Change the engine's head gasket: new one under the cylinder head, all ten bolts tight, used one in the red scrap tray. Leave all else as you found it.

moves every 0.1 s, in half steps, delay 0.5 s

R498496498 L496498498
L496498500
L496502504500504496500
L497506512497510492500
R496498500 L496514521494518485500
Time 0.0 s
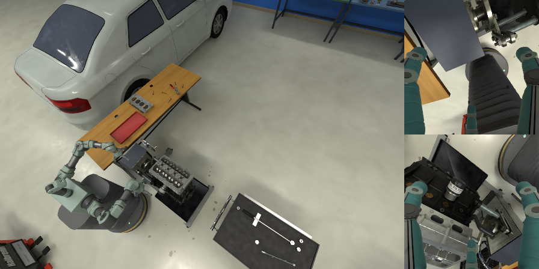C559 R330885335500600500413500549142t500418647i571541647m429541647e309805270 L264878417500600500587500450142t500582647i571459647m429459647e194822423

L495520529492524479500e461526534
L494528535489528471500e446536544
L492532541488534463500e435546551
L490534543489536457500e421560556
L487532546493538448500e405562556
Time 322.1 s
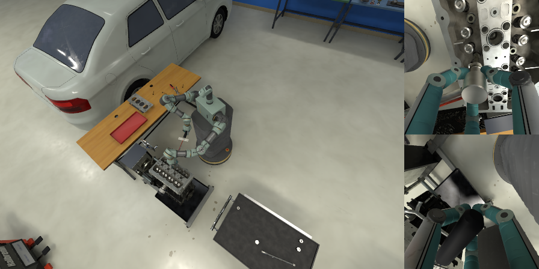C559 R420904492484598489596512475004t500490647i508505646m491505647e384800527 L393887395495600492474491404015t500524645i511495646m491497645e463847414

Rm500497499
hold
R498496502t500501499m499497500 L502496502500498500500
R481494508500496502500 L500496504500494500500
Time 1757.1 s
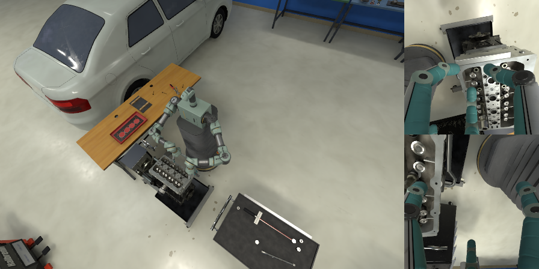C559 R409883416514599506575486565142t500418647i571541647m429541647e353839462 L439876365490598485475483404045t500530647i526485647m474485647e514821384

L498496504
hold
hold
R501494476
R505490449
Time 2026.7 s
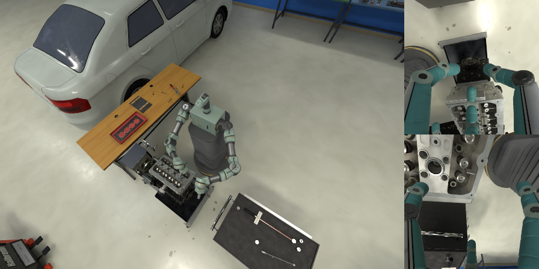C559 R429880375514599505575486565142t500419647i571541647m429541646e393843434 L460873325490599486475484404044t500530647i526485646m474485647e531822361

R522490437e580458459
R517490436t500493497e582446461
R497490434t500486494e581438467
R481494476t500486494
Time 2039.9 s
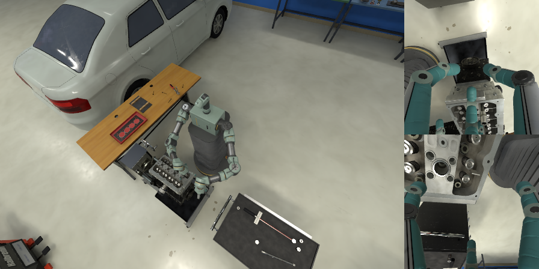C559 R428882374514599505575486565142t500419647i571541647m429541646e394843433 L460873325490599486475484405044t500530647i526485646m474485647e531821361

R519488434
R522490437
R517488436
R497490434t500486495
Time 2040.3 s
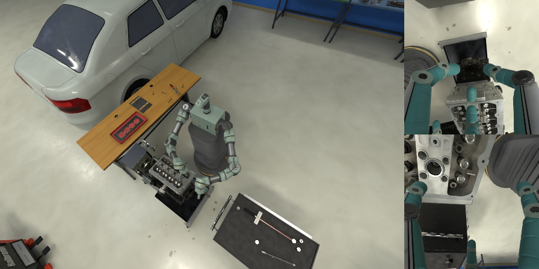C559 R429882375514599506575485565142t500418647i571541647m429541646e393843434 L460873325490599486475484404044t500530647i526485646m474485647e531822361

R481494472t500486495
R480498522t500496498e467512511
R476500561t500501500
R473502573t500503501
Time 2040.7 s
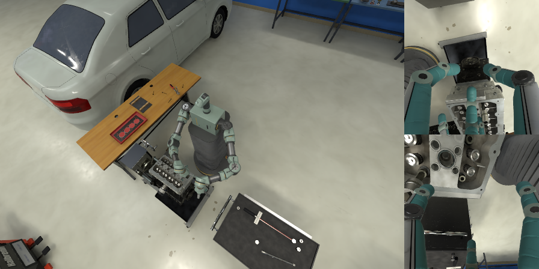C559 R433880365515599506576484563141t500429651i571541647m429541646e408837426 L460872326490598486475484405044t500530647i526485646m474485647e531822361

R484504574
R502508574t500509504
R517504545t500509504
R517496492t500504502
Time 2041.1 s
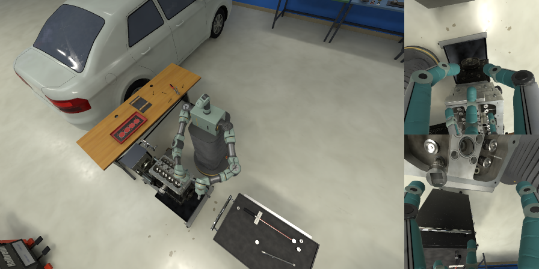C559 R431880358514599507575485564142t500415645i571541647m429541646e411834425 L460873324490599487475484404044t500530647i526485646m474485647e531822361

R519492450t500500501
R522490437t500498499
R516490438
R501486434t500488495
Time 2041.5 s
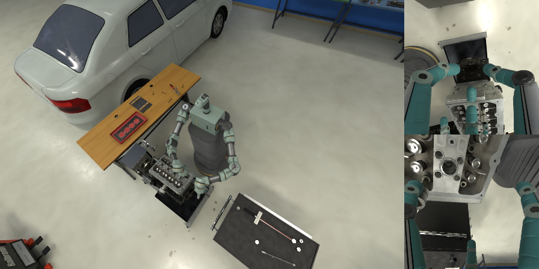C559 R427881371514599505575486565142t500416646i571541647m429541646e396842432 L460873325490599486475484405044t500530647i526485646m474485647e531821361

R486492461t500487495
R483498508t500494498
R479502550t500501500
R473502569
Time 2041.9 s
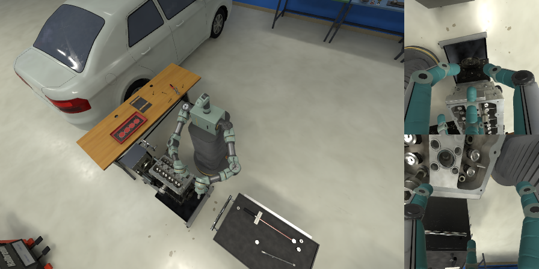C559 R431881367515599506576485564142t500428651i571541647m429541646e402840429 L460873325490599486475484405044t500530647i526485646m474485647e531822361

R477502571e433546535
R494506573t500507503
R514506557t500509504
R519498510
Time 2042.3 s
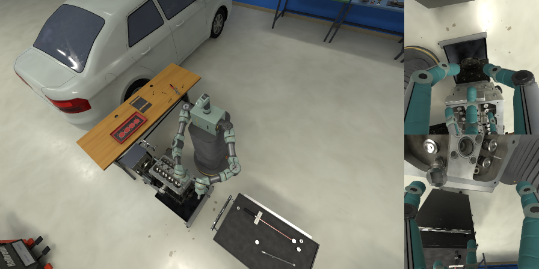C559 R431881359514599506575485564142t500415646i571541647m429541646e408837426 L460873324490599486475484404044t500530647i526485646m474485647e531821361

R520492462t500501500e551472471
R522488437t500499500e574454458
R517488436
R507486433t500489497
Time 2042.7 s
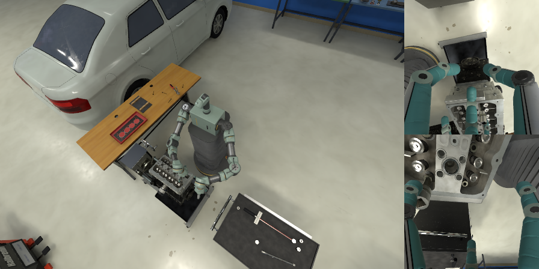C559 R427882369514599505575486565142t500415645i571541647m429541646e398843431 L460873325490599486475484405044t500530647i526485646m474485647e531822361

R489492449t500485495
R481498494t500488495
R480502540t500498499
R475502569t500502501
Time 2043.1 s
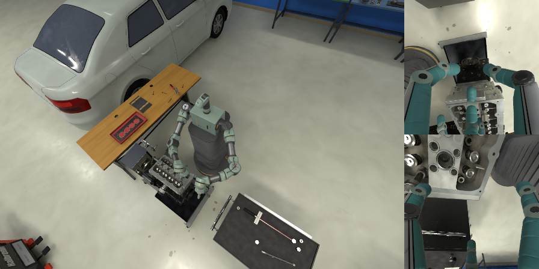C559 R432881367515599506576485563141t500430650i571541647m429541646e405838427 L460872325490599486475484405044t500530647i526485646m474485647e531822361

R475502573t500504501
R490504573t500507503
R511506565t500511504
R520500520t500508503
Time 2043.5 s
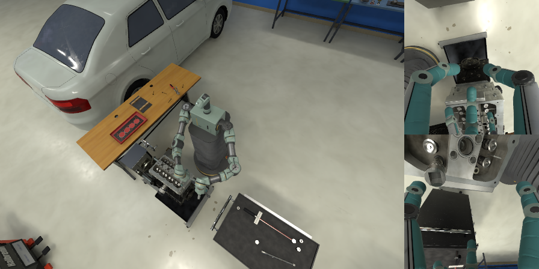C559 R431880358514599507575485564142t500415646i571541647m429541646e412833424 L460873324490599486475484404044t500530647i526485646m474485647e531822361

R519494470t500501500
R520490440
R519490436t500498499
R509488435t500491497
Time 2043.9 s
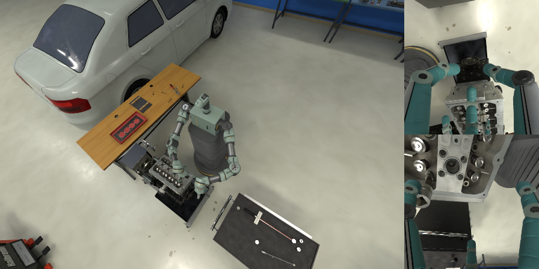C559 R427882369514599505575486565142t500414645i571541647m429541646e397841431 L460873325490599486475484405044t500530647i526485646m474485647e531821361

R492492441t500485496
R480496484t500487496
R481498530t500498499
R477500565t500502501
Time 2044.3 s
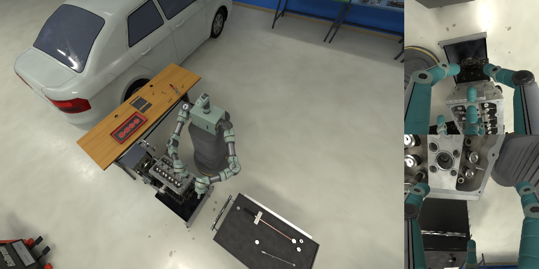C559 R430882368515599506576485564142t500426649i571541647m429541646e401841429 L460873325490599486475484404044t500530647i526485646m474485647e531822361

R475500571t500503501e419538537
R485504572t500503501
R504510572t500509504
R518504534t500508503
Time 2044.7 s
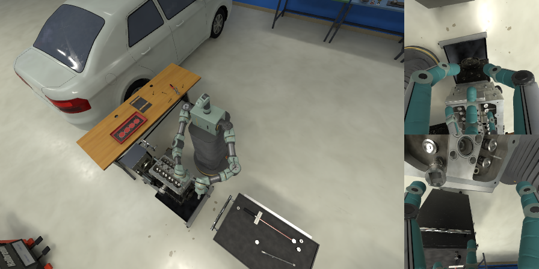C559 R431881358515599507575485564142t500415646i571541647m429541646e413833424 L460873324490599486475484404044t500530647i526485646m474485647e531822361

R516496482t500503501
R518490446t500499500
R522490437
R516488438t500494498
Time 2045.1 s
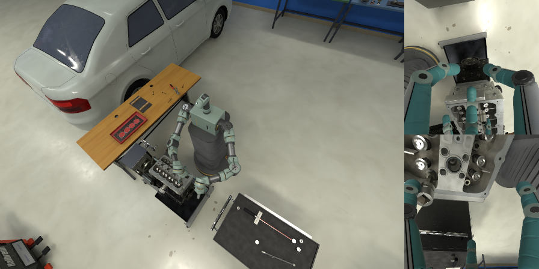C559 R427881368514599505575486565142t500413644i571541647m429541646e398841430 L460873325490599486475484405044t500530647i526485646m474485647e531821361

R501488432t500487495
R485494467t500486494
R482498516t500494497
R476502559t500501500
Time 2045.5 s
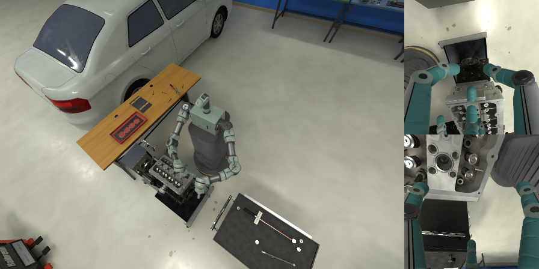C559 R430882369514599506576485564142t500423649i571541647m429541646e400841430 L460873325490599486475484404044t500530647i526485646m474485647e531822361

R471502571
R479502573
R498508575t500509504
R515506563t500510504
